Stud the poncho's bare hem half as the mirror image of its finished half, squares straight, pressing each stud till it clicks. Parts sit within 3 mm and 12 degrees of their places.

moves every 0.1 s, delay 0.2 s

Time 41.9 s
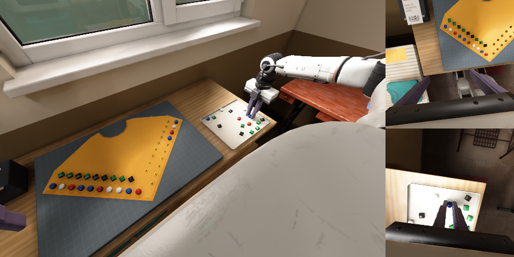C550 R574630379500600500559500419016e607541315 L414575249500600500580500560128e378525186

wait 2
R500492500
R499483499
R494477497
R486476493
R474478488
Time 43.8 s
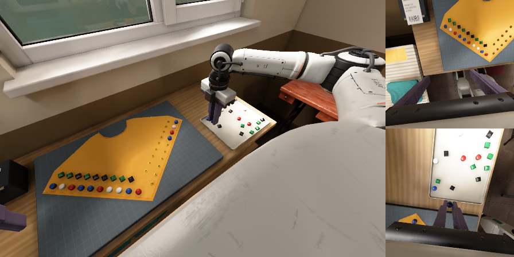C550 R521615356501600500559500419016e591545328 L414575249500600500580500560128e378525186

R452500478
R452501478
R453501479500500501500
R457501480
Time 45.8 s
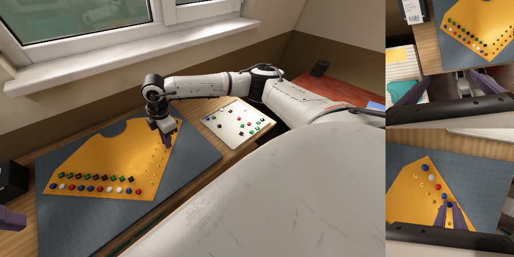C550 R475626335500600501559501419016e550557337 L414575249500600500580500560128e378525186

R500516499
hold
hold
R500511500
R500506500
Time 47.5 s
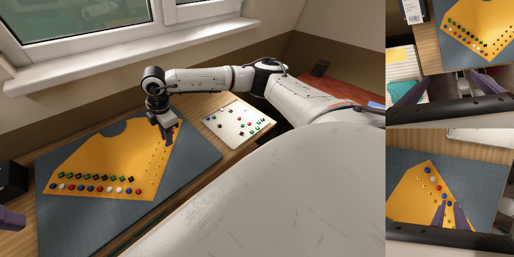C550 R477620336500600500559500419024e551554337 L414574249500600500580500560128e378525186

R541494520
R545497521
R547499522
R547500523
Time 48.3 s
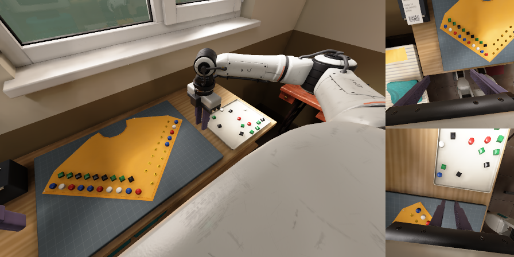C550 R514617353500600500559500419028e583548331 L414574249500600500580500560128e378525185

R546501522
R546502523
R546503523
R545504522
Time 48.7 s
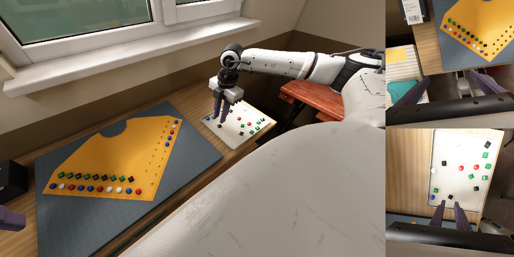C550 R534617363500600500559500419028e596544324 L414574249500600500580500560128e378525185

R541507520
R536509518
R526510513
R517508508
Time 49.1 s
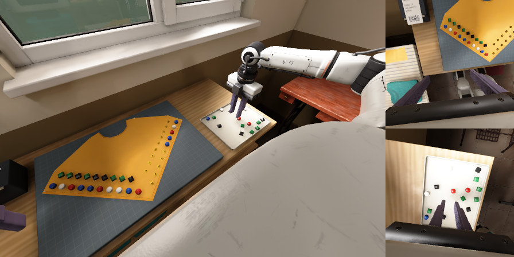C550 R553619372500600500559500419028e604542319 L414574249500600500580500560128e378525186

R508505504
hold
hold
hold
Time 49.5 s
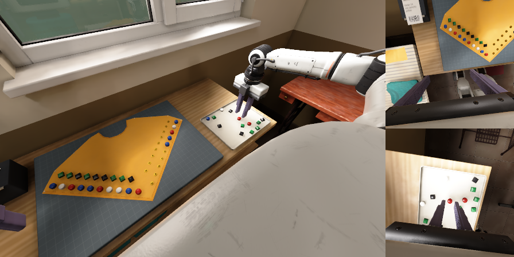C550 R559622375500600500559500419028e605541317 L414574249500600500580500560128e378525186

R500509500
R500518500
R500518500
R500513500
R500508500
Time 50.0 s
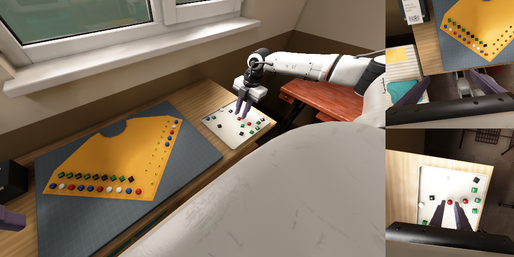C550 R559627375500600500559500419028e605543318 L414574249500600500580500560128e378525186

R500504500
hold
hold
R500500499500500500472
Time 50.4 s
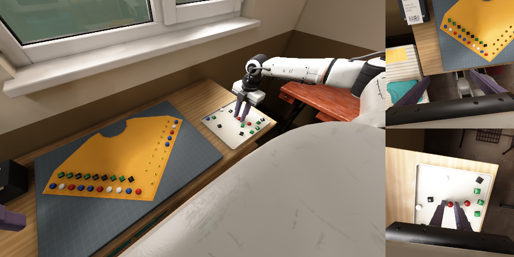C550 R559630375500600500559500419028e604543318 L414575249500600500580500560128e378525186

hold
R501500500
hold
hold
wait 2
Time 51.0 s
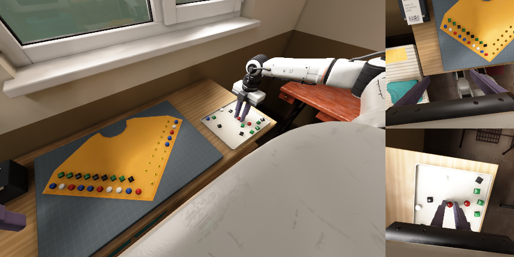C550 R560630375500600500559500419017e604543318 L414575249500600500580500560128e378525186

hold
R500492500
R498483500
R493478496
R485476492
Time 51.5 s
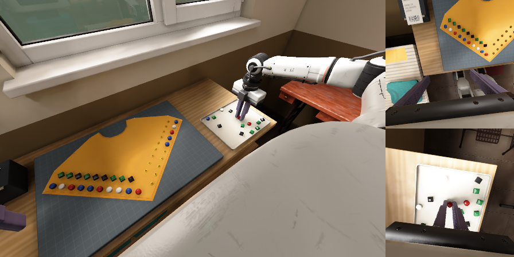C550 R560627375500600500559500419017e605543318 L414575249500600500580500560128e378525185

R475477486
R465480480
R458487476e489500510
R455494474e484502513
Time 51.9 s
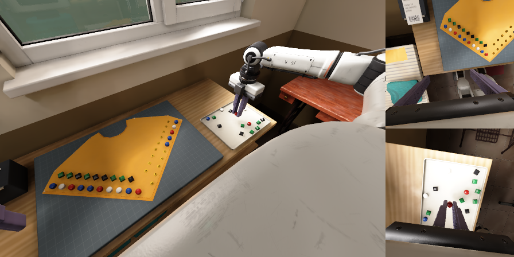C550 R551617371500600501559501419017e605541318 L414574249500600500580500560128e378525186

R453498474e480505515
R453500473
R453500473
R454500473
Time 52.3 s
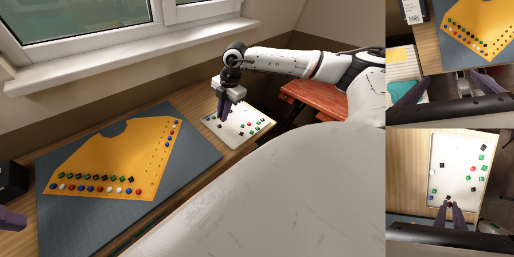C550 R531615360501600501559500419017e598543323 L414575249500600500580500560128e378525186

R454500473
R453500474
R453500474
R453500473
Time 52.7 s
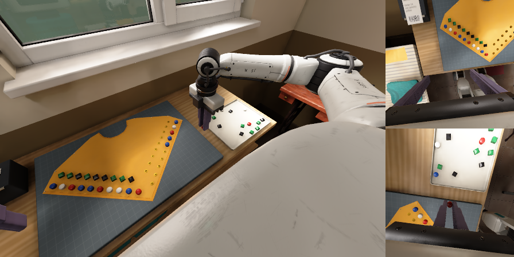C550 R511615348501600501559500419017e585547331 L414575249500600500580500560128e378525186

R454501473e457505510
R455501474
R458501477
R464503480
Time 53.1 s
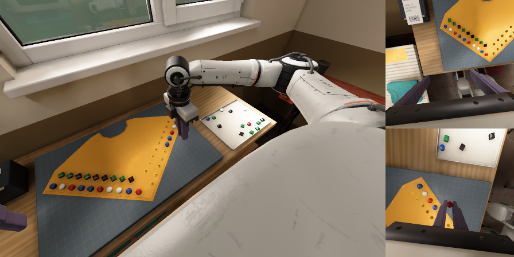C550 R490616336501600500559500419017e567551336 L414575249500600500580500560128e378525186

R474503485
R483502490
R492502495
hold
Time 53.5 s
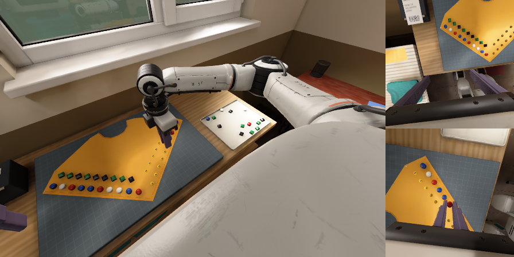C550 R476616329501600500559500419017e551553337 L414575249500600500580500560128e378525186

R500500500
hold
R500502500
R498512498
R496521497
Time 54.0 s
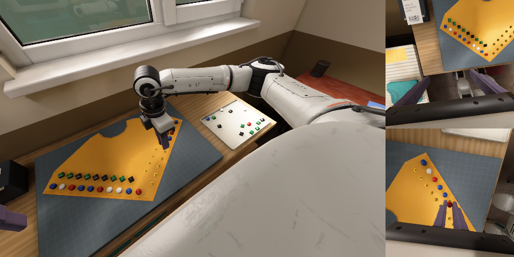C550 R475617328500600500559500419017e549554337 L414575249500600500580500560128e378525186

R497520498
R499514499
R500511500
R500510500
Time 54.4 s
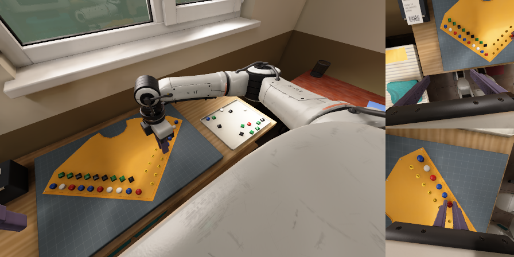C550 R474624327501600500559500419017e548557336 L414575249500600500580500560128e378525185

R500511500
R500516499
R500516499
hold
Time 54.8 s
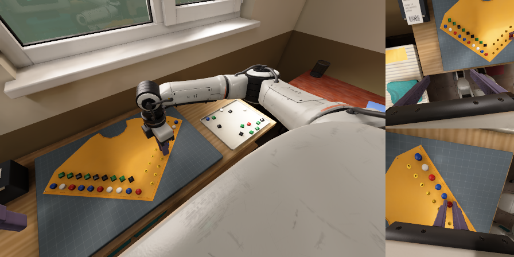C550 R473626328500600501559500419017e547558336 L414575249500600500580500560128e378525186

hold
hold
R500511500
R500506500
R499503500
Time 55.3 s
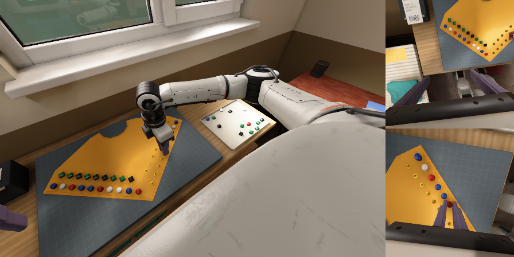C550 R473626328500600501559501419017e547558336 L414575249500600500580500560128e378525186

R499501500499500500510
R499500500500500500507
hold
hold
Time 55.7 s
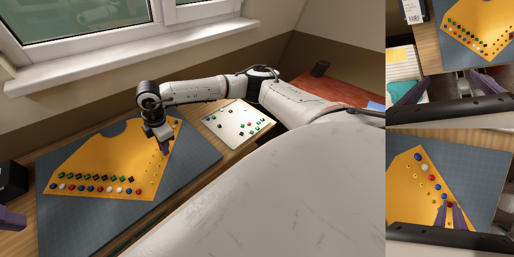C550 R474626327501600500559500419017e548558336 L414575249500600500580500560128e378525186

R500499500
R500492500
R501484501500500500504
R506483504
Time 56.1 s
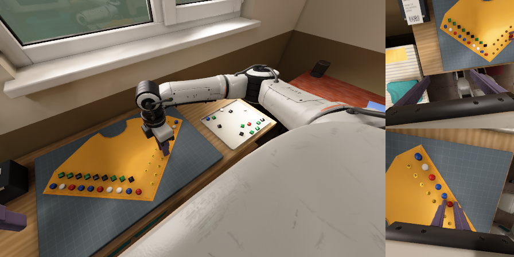C550 R474626327501600500559500419024e548558336 L414575249500600500580500560128e378525186

R513487509
R523490516
R532491522
R539494526
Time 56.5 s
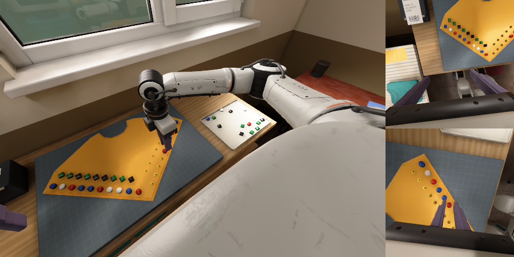C550 R478619330500600501559500419027e551555337 L414575249500600500580500560128e378525186

R542497528
R543499530
R543500530
R544501529
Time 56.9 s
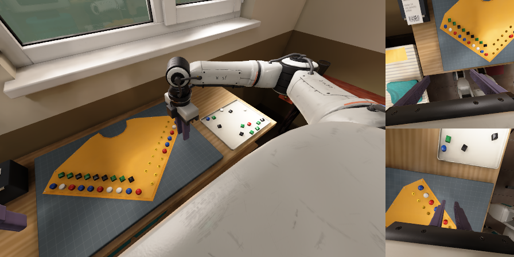C550 R495617341500600501559500419028e567551336 L414575249500600500580500560128e378525185

R543501529500500500500
R543500529
R543500529
R543500530
